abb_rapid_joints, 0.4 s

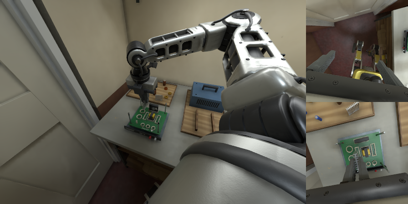R joints 120 58 -121 120 -87 84 120, 392 -273 142, 8 -15 -99, -89 -46 0, 9. L joints 155 50 -111 116 -41 101 -117, 282 192 366, 0 0 -100, 0 -100 0, 110. Torso joints 348. Base. Head -42 42. Camera 102 -56 449, 55 -50 -67, -67 -74 0
T_ROB_R: MoveAbsJ [120.4,58.3,-120.7,120.0,-87.0,83.6,120.2], vmax, fine, tool0;
T_ROB_R: g_MoveTo 9.0;
T_ROB_L: MoveAbsJ [154.6,49.6,-110.6,115.9,-40.9,100.8,-116.6], vmax, fine, tool0;
T_ROB_L: g_MoveTo 110.0;
Set_torso [348.4];
Set_base [0.0,0.0,0.0];
Set_head [-42.4,41.8];

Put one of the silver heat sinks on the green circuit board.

T_ROB_R: MoveAbsJ [112.9,57.0,-124.8,119.8,-95.1,76.0,123.5], vmax, fine, tool0;
T_ROB_R: g_MoveTo 6.3;
T_ROB_L: MoveAbsJ [154.5,49.8,-110.8,116.5,-41.2,100.4,-116.4], vmax, fine, tool0;
Set_torso [351.4];
